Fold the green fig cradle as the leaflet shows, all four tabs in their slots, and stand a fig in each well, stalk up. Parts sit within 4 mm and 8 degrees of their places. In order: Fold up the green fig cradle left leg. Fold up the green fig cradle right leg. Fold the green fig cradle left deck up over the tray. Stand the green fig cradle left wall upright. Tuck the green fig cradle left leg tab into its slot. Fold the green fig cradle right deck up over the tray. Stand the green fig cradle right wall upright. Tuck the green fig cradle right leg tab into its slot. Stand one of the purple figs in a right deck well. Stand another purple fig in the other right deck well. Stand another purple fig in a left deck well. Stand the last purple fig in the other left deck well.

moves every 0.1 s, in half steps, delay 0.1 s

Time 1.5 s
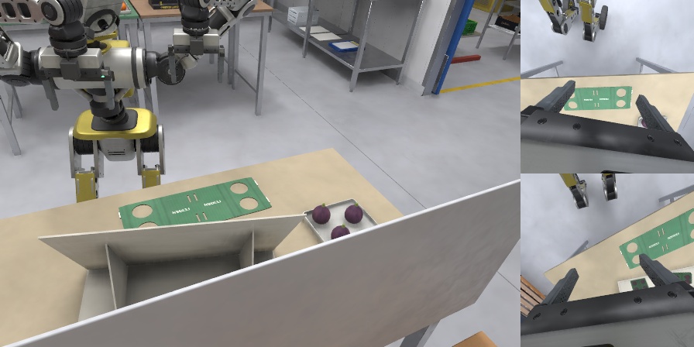C538 R405616452500600500599500516110e339575477 L464615495500600500599500516110e489577560

hold
B500500502
B500500508
B500500517
B500500526
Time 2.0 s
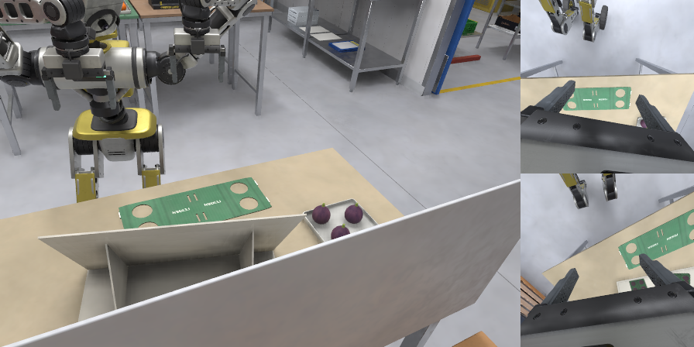C538 R407616452500600500598500518110e340575477 L465615496500600500598500518110e488577561

B499500534
L500500502 B499500541
R502500502 B499500548
B499500554
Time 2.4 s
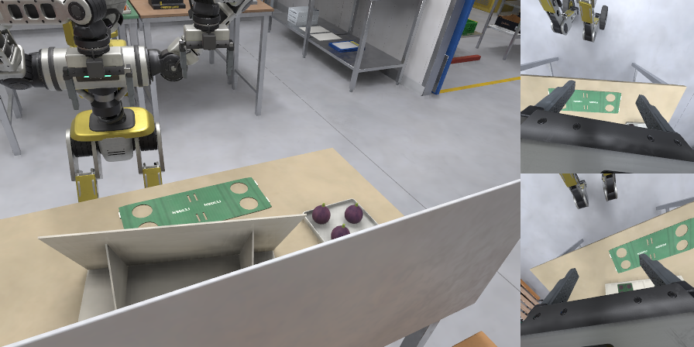C538 R417616456500600500596500529110e347575474 L470615507500600500596500529110e487577573

B499500560
B500500566
B499500570
L502500502 B499500574
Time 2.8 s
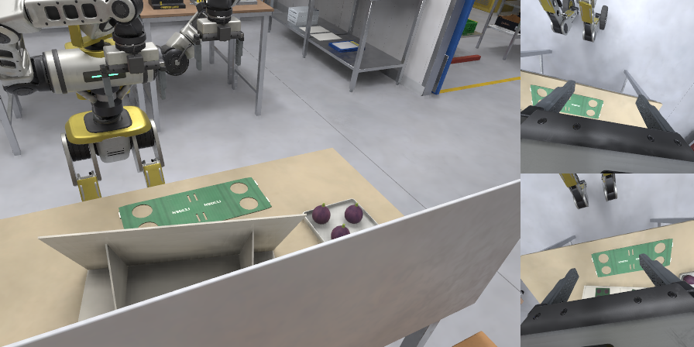C538 R435616466500600500588500547110e362575469 L477615525500600500588500547110e481577592

L500500502 B499500577
B499500579
B499500580
B499500580
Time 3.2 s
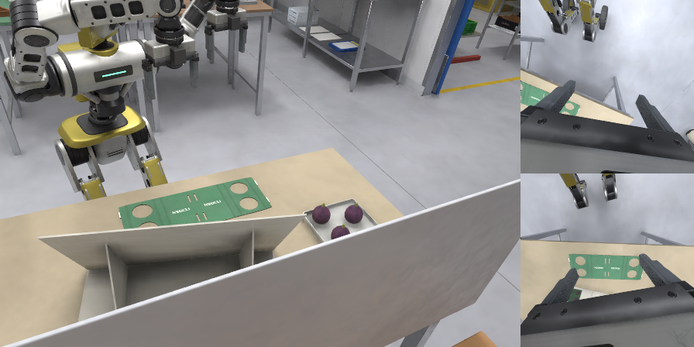C538 R455616484500600500572500569110e386575468 L480615553500600500572500569110e463577621

B499500579
B499500578
B499500576
B499500573
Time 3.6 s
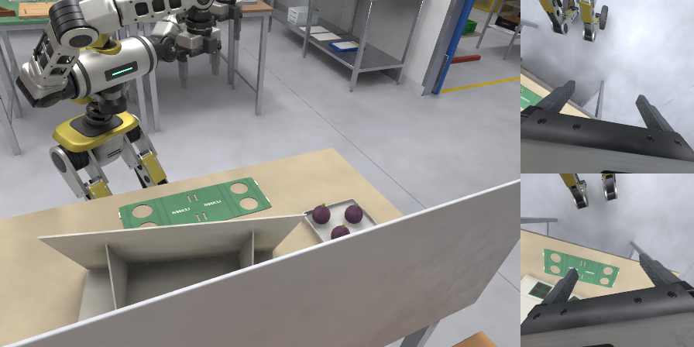C538 R467616502500600500556500583110e401575471 L477615575500600500556500583110e449577636

B499500569
B499500564
B499500558
B499500552
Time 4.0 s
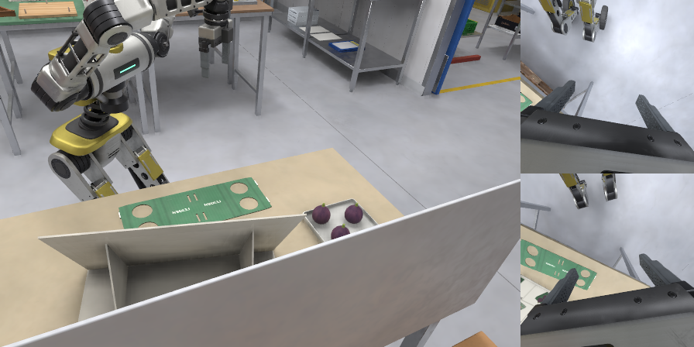C538 R475616522500600500538500593110e417575478 L469615595500600500537500593110e428577649

B499500545
B499500538
B500500530
R500500498 B500500523
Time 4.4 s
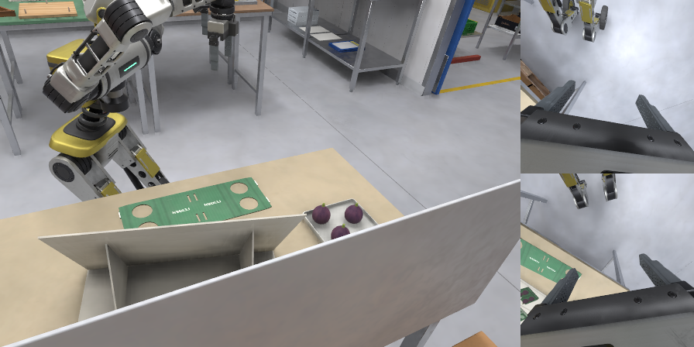C538 R478616535500600500525500597110e427575484 L462615607500600500525500597110e413577655

L502500498 B500500514
B500500506
B506500501
B517500500
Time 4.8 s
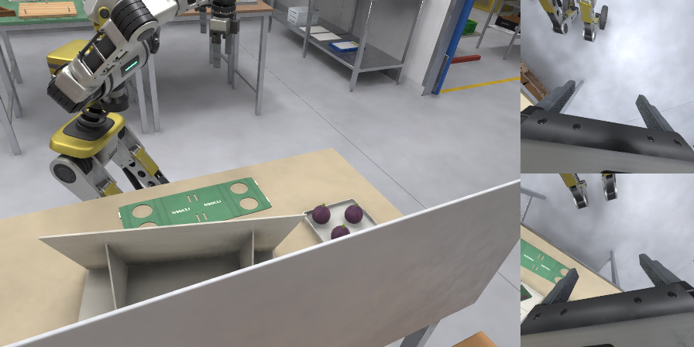C538 R478616539501600500521500598110e430575487 L460615609500600500521500598110e408577657

B530500500
B542500501
B551500501
B558500501
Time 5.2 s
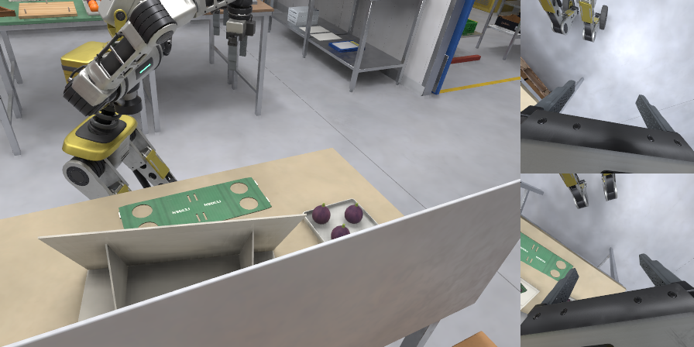C538 R496616535501600500521500598110e448575483 L478615606500600500521500598110e426577653

B561500501
B560500501
B557500501
B552500501
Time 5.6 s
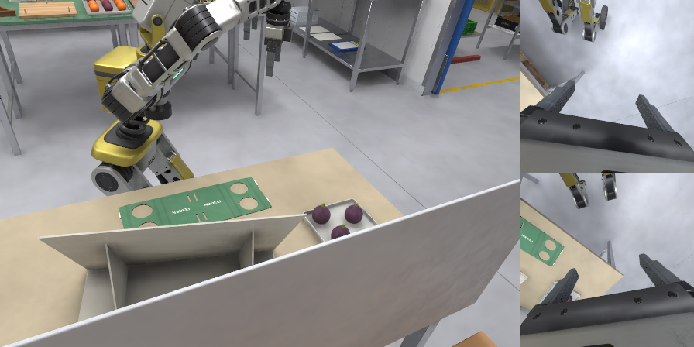C538 R519616530500600500521500598110e468575479 L501615601500600500521500598110e446577649

B544500501
B533500500
B520500500
hold
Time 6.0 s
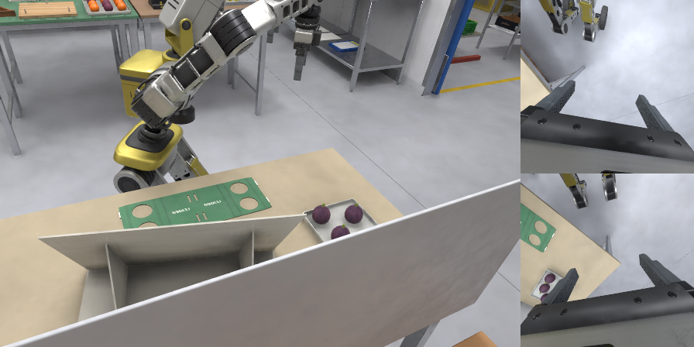C538 R537616527500600500521500598110e488575475 L519615597500600500521500598110e465577644

B501500495
B500500486
R502500498 B501500476
L504500497 B503500467
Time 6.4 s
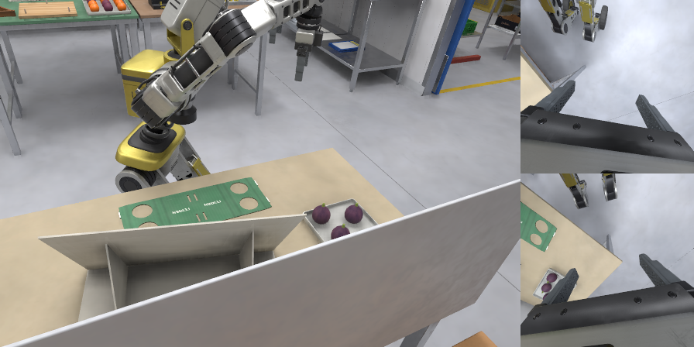C538 R537616524500600500524500597110e488575473 L521615595500600500524500597110e469577643

R500500498 B504500458
B504500450
R500500498 B504499443
B505499436
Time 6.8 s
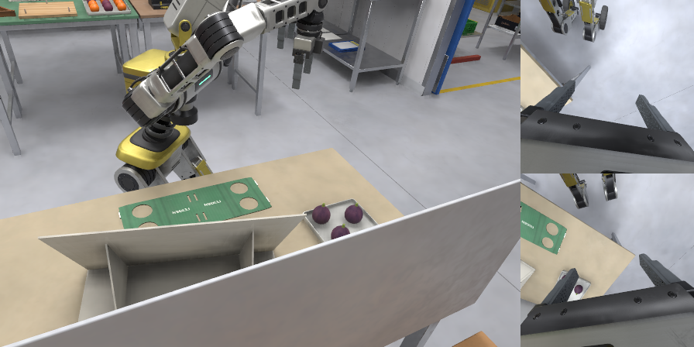C538 R535616507500600500539500592110e478575465 L531615580500600500539500592110e488577636

L500500498 B505500431
B505500427
R500500500 B505500424
B505500422
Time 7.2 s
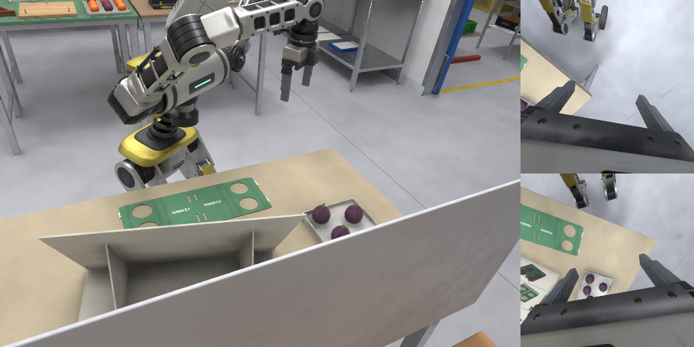C538 R529616488500600500556500583110e467575458 L539615560500600500556500583110e505577625

B506500422
L500500500 B506499423
B505499425
B505500427
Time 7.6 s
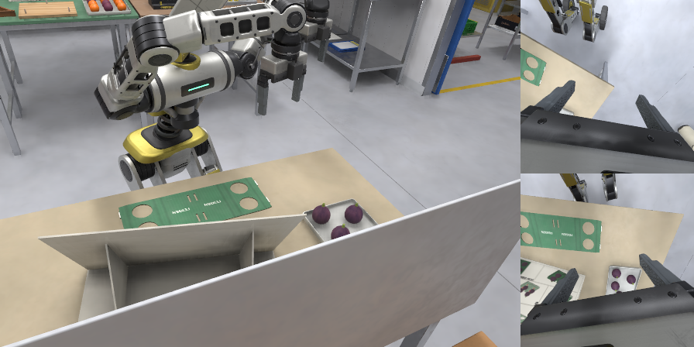C538 R517616466500600500574500567110e449575453 L544615534500600500574500567110e527577605

B505500432
B504500438
B504499444
B503500451
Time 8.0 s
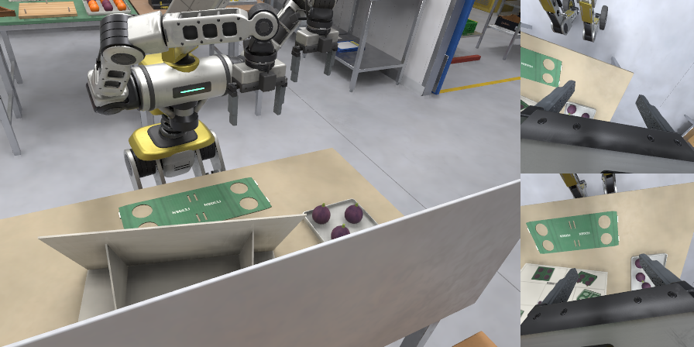C538 R502616451500600500586500550110e433575451 L542615512500600500586500550110e541577584

B503500459
R502500502 B502500468
L500500502 B501500478
R500500502 B501500488
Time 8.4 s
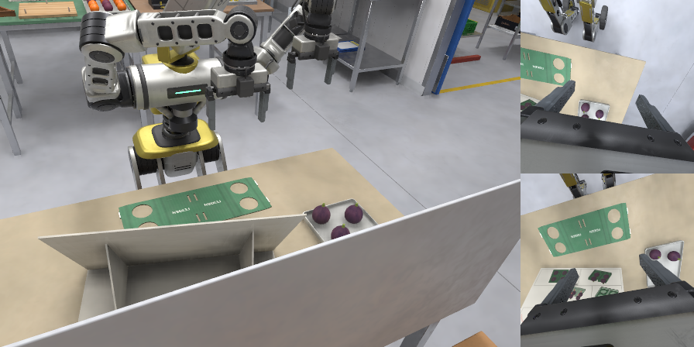C538 R492616443500600500592500539110e422575453 L539615499500600500592500539110e548577569

L503500504
hold
hold
L498500500
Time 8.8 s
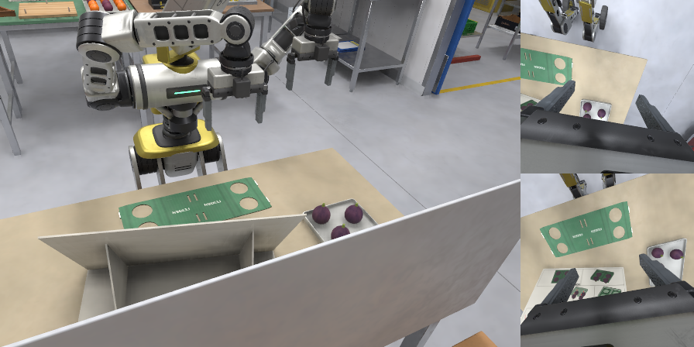C538 R492616443500600500592500539110e421575453 L540615499500600500592500539110e548577568

hold
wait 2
L502500502
L505502503498498500500
L511502506496494503500
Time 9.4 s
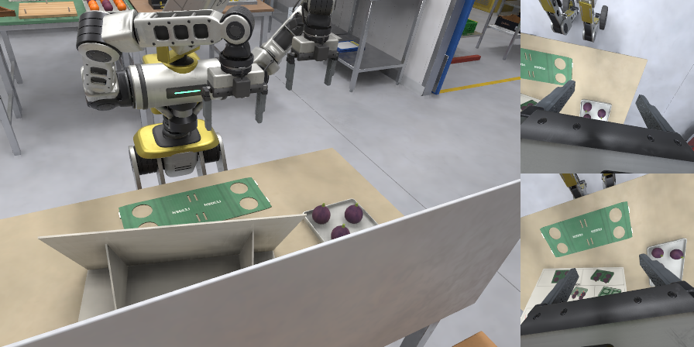C538 R491616443500600500592500539110e421575453 L539615499500600500592500539110e548577568

L518504509495490505500
L523508512495488505500e508522523
L526512518493486507500e509528529
L528514519492484510500e514536532
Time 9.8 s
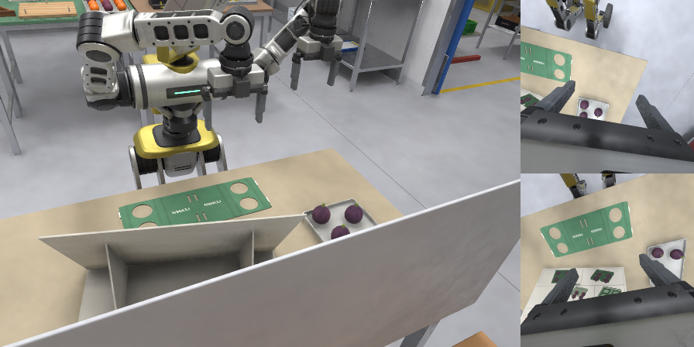C538 R492616443500600500592500539110e421575453 L543616501497600496589504545110e550581572

L532520517492484512500e518544529
L531526515490484514500e521552527
L529532513490484514500
L524538510493484516500
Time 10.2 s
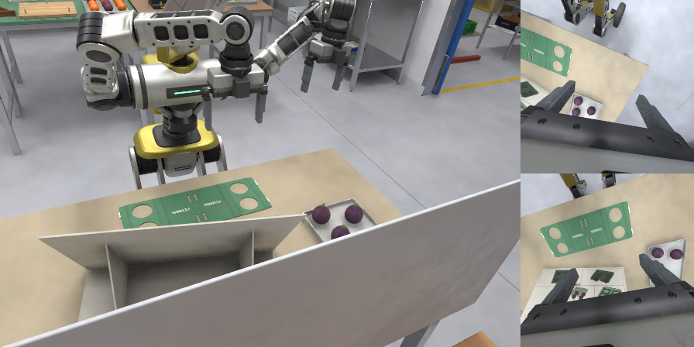C538 R491616443500600500592500539110e421575453 L550620504489599488582516555110e554591579

L519542503493488518500e528568509
L513546494493490518500e531572500
L508550486495494517500e531572490
L498548478497498517500e533570478
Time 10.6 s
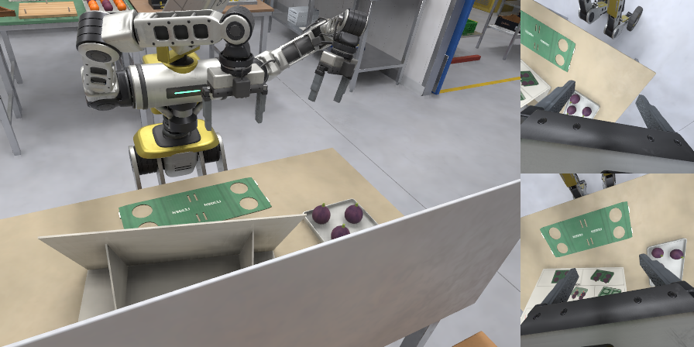C538 R491616443500600500592500539110e421575453 L554630505477595480573530561110e560607581

L488546470499502514500e533566468
L481544461500506510500e533558457
L474540456501508508500e533548445
L469534453503510504500e527540438
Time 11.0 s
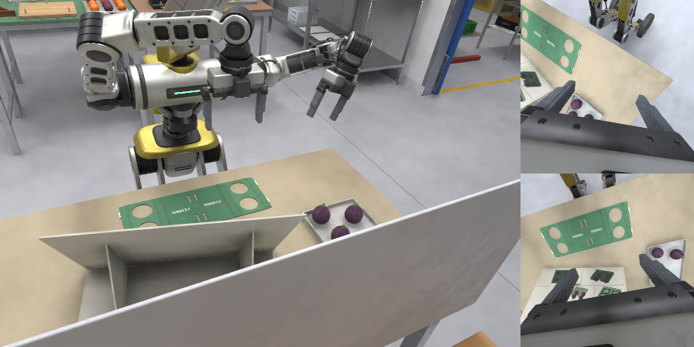C538 R491616443500600500592500539110e421575453 L552640498466592479570539560110e567621575

L465530452504512499500e524530433
Re500496498 L461524452506514497500e520516431
Re500502500 L459520455505514493500e516504432
Re501504504 L459514457504514487500e513496428
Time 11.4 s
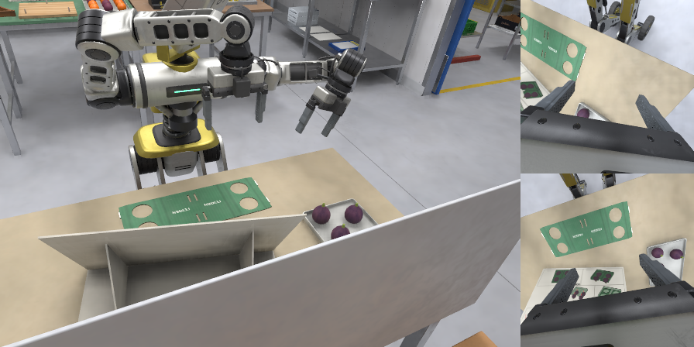C538 R491616443500600500592500539110e421574453 L544647488464592486575538555110e573628560

Re499500504 L463510462505512485500e508486433
L468508467505512485500e503478440
L472506471503510483500e500476447
L477504476503508481500e497472452
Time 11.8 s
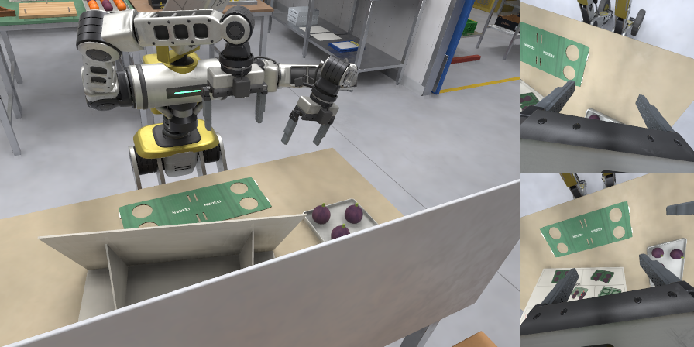C538 R491616443500600500592500539110e421575453 L535650478475597493585525547110e575624542

L482502481503508483500e497474460
L487502484501506484500e494472467
L490502488501504486500e495478474
L492500491502504487500e496482480
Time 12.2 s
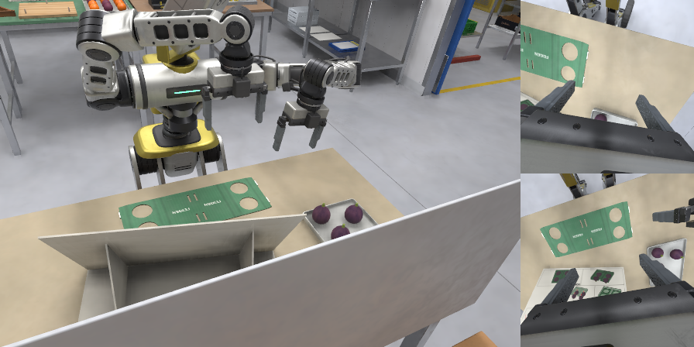C538 R491616443500600500592500539110e421575453 L532650475486599496589514543110e574619536

L495498495501502492500e495484487
L497498496499500494500
L500500498500500498500
hold
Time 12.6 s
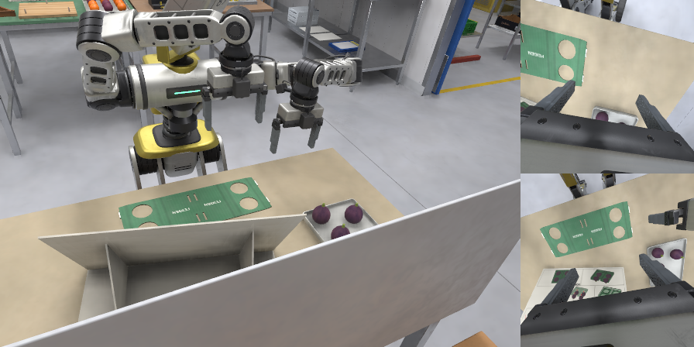C538 R491616443500600500592500539110e421575453 L531650473494600497590507542110e573616532

hold
R498502500500500500497 L498500500
R489508498 L496502499
R476516492500500500493 L493504497500500500491
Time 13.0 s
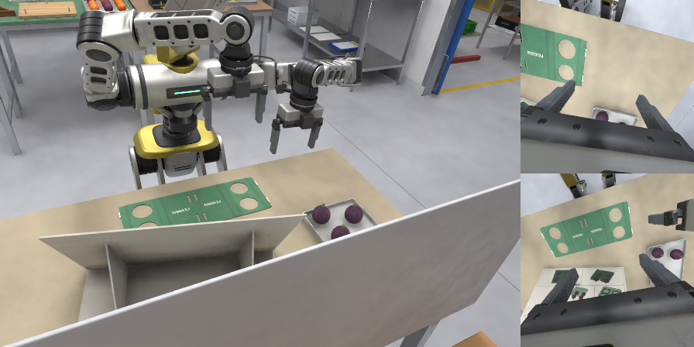C538 R491617443500600500592500539107e420575453 L531650473493600497590507542110e573616532

R457530488 L487506494
R440542483502500498490 L480508491500500500488
R427550481502498498500 L473510489
R423554480502498498491 L469514485500502500486
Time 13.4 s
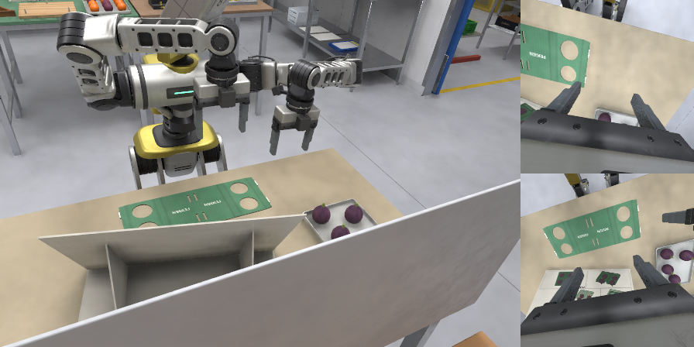C538 R480624440501600500592499539090e406577447 L527652472494600497590507542090e573616528

R421554480e417518479 L462518483
R421554478502498498491e418520485 L458518481500500500486
R421554478e418526487 L458518481
R421554480502500500491e421532490 L458520481500500500489
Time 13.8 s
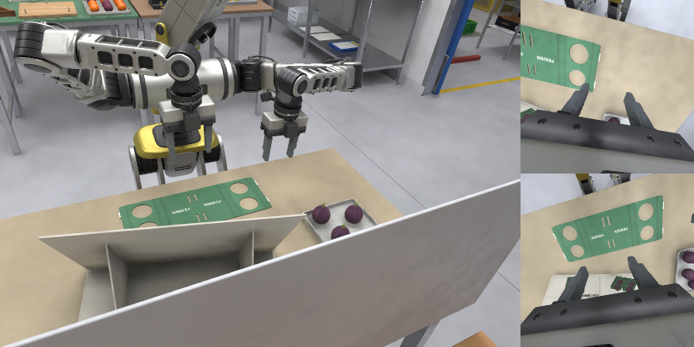C538 R465635436503600501592497540072e392580443 L520655468494600497591507541062e571615522

R423554480502500498500e424536494 L460526483
R423554480502498498491e422540498 L465532484500500500495
R421554480e425542504 L473534487
R423556480502498500493e428544507 L482536491
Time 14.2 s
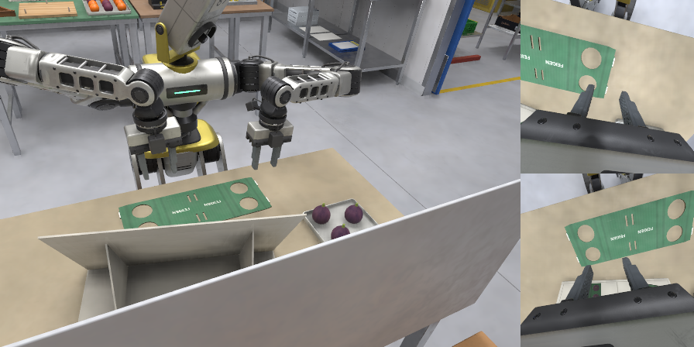C538 R445649431505600502591494541054e370591442 L510662464494600497591507541046e567617512

R429560480 L489532496
R438564483500500498500 L493528497
R459566489 L498524498
R479560494500500500500 L500520500
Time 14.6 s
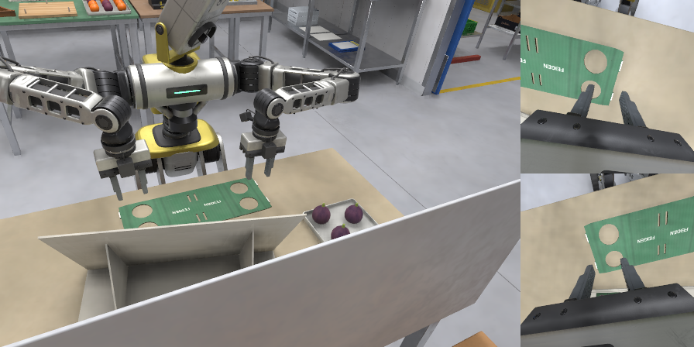C538 R432661427506600503591493542047e359599443 L508668463494600497591507541046e567619510

R491544498 L500514500
R496528501 L500508500
R498514500
R500504500
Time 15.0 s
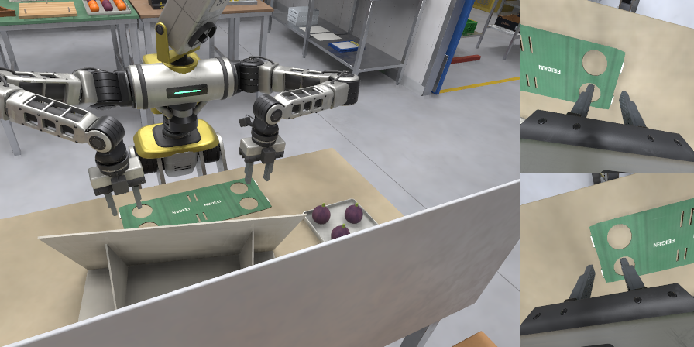C538 R429671426506600503591493542047e356604443 L508671463494600497591507541046e567620510

hold
hold
R500508498 L500508500
R500518498 L500518500
R502530498 L500532502
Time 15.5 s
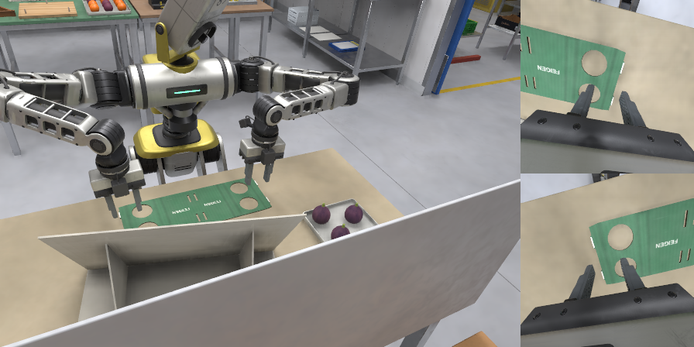C538 R429673426506600503591493542047e357604442 L508673463494600497591507541046e567621510

R502540498e502522489 L498540502
R502538498e498528490 L498538500
R500530500e501522492 L498530500e498506500
R500520500 L498520500
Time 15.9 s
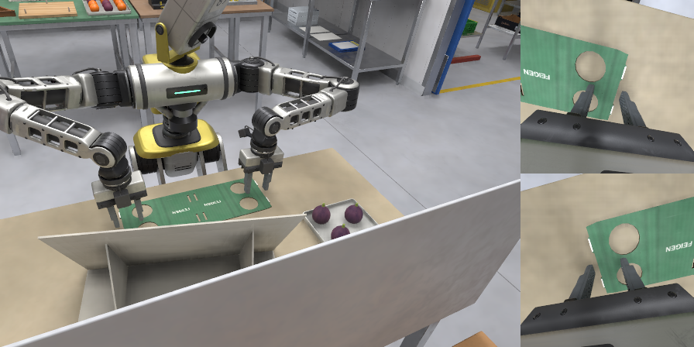C538 R429681426506600503591493542047e357609440 L508681463494600497591507542046e567624510

R500512500 L498512498
R500508500
L500508500
hold
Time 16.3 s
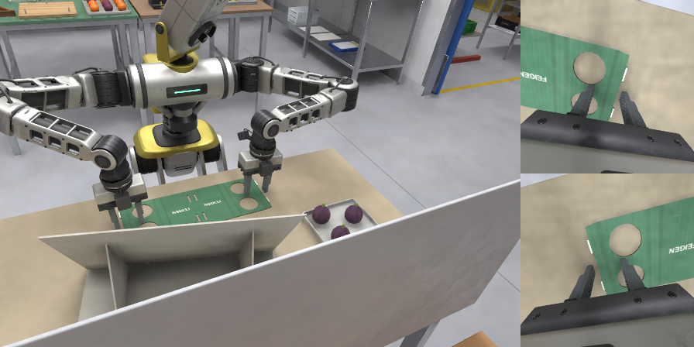C538 R429682426506600502591494542047e357610440 L508682463495600497591506541046e567624509

hold
R507506503 L495506497
R511502506 L491504494
R514502508502500498497 L486502492
R511500506502500500500 L486502492
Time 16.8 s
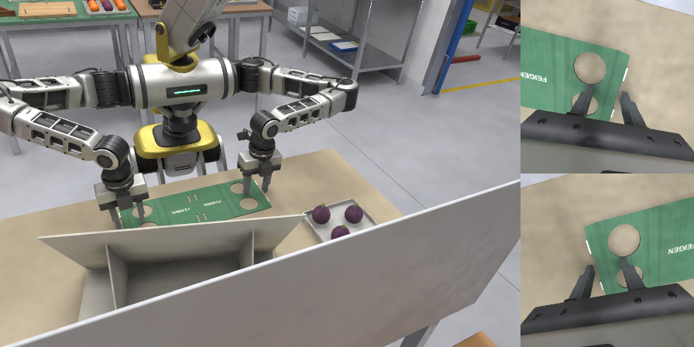C538 R430682426505600502591494542047e359610439 L507682463495600498591505542047e567624508

R509496504497500507500 L491496496503500493500
R507488503494500511500 L493490495506500489497
R509476504500500502500 L491478496500502500500
R511466506506500487500 L489466496494502513500
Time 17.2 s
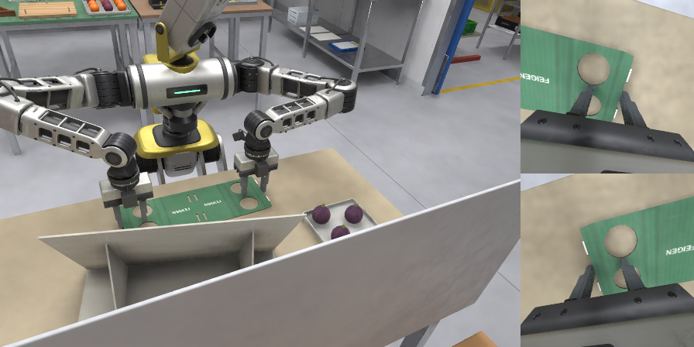C538 R431681427499600499591501541047e362607438 L506681462501600501591499542047e564623504

R514458508508500478500 L485456495489500520500
R518456509510498476500 L480454491488500523500
R524454510512498475500 L475454488489500527500
R527454511513500473500 L473456487487502529500
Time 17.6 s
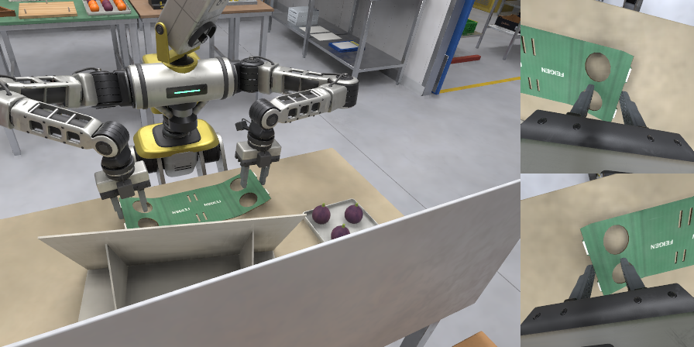C538 R432673427510599504591489541047e357608441 L505673462491599496590510541047e567621509

R529462513511500473500 L471462487489502527500
R524474510510500478491 L473474489490500522490
R502502502509500484500 L496502499493500518500
R482530491506500487490e473524517 L518528509494500513491
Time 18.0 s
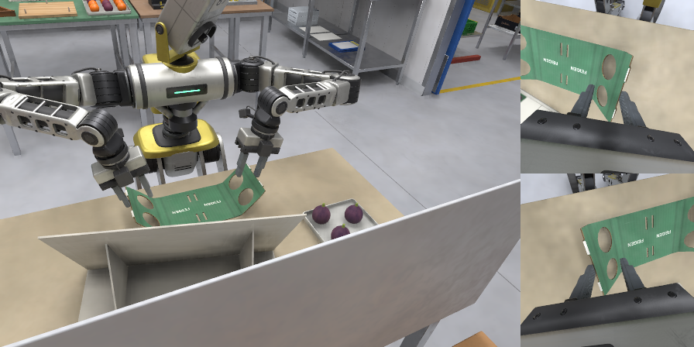C538 R436664429526596511587472540038e353609443 L501664460475596488587528540037e569621513

R471544487 L529544513
R473550489503500495495 L527550511499502504494
R473548489 L525548512
R476548490502500500500 L522546510500500502500e507514529
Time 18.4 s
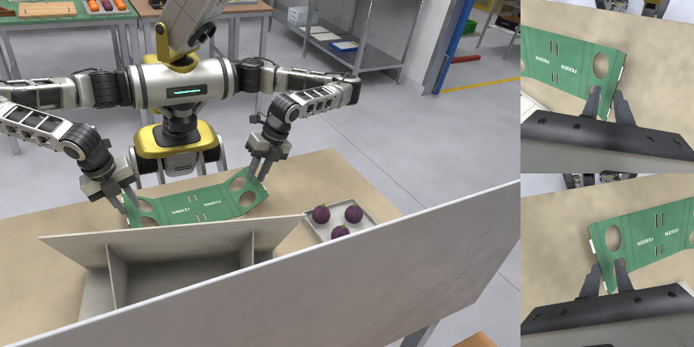C538 R430671426530594513586467539026e347615447 L507671462470594486586533539025e572627522

R482540491497500507500 L518540507503500495500e504504509
R491532496494500513500 L511532504506500487500
R502520502493500516500 L498520498507500484500
R511508506493500518500 L489508494507500484500
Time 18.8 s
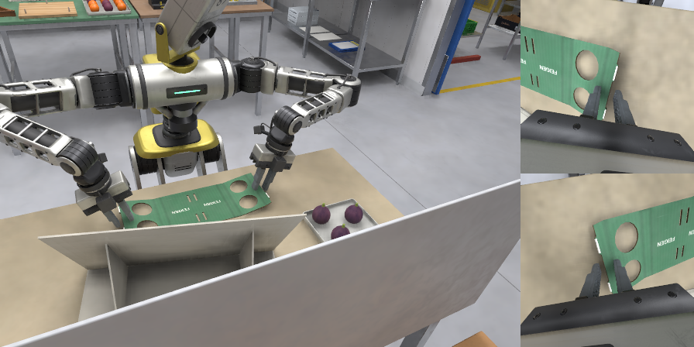C538 R427681425524596511588473540024e348616445 L510681464475596489588527539023e572628522

R516502507491500518500 L484502493509498480500
R515502505489500520500 L487502494510500478500
R513500506490500522500 L485500495510500478500
R516500507488498525500e558462473 L484500493510500476500
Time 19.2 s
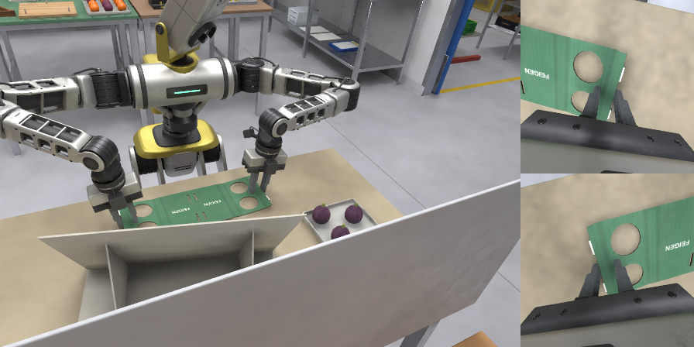C538 R428681426511599505591488541026e354613441 L509681463489599495590512541025e569626513

R518500509489498527500 L482500491511502473500
R520500511489498527500 L478500490511502473500
R522500510490500524500 L476500490510502476500
R525498512491500520506 L473498489509502482500
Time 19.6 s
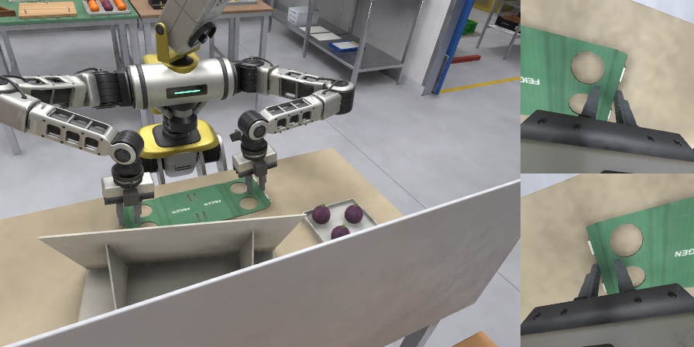C538 R430680426485599493590517541027e372603435 L507681463516599507590483541026e558621496

R524500510499498504500 L476500490501500496500
R522504508506500489500 L478506492494500511500
R516510507510500476500 L482510493490502524500
R513512506514500467500 L487514494486502533505
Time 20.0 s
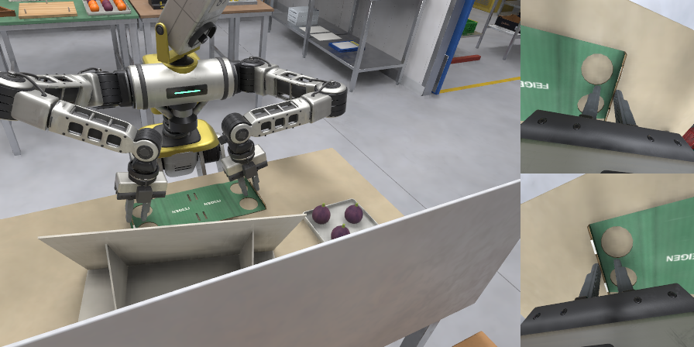C538 R433680428483598492590519540025e373603434 L503680461518598507589481541025e557621494

R496500499516500467500 L498502500486500535500
R480480491517500468500 L509488506488500533513
R475458488516500467500 L513488506487500529500
R480442491514500467500 L511492506488500525518
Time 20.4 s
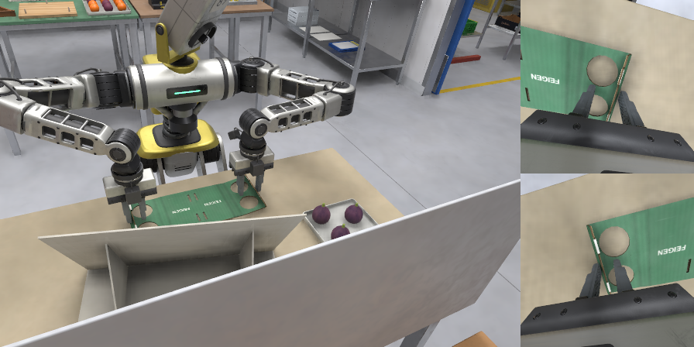C538 R432678427504600502591496541024e360609438 L504679461497600499591503541044e564625504

R502444502514500467500 L502496502491500520500
R531454513516500467500e481506516 L493496497493500518518
R560476526517500468500e502500498 L486494492495500515500
R580500534514500467500e516506485 L484494491494500513512
